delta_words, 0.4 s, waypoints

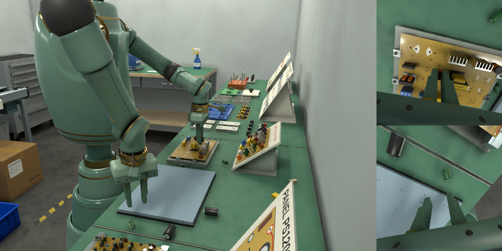R -139 450 707, -1 100 7, -92 2 -40, 29. L 45 453 1149, 0 100 0, -28 -1 -96, 8. Base. Camera 1306, 0 32 95, 100 0 0

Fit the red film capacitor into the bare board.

R left 14 down 19 near 28 tipnear 4 ccw 2 L down 1 away 1 close 8 B500500500
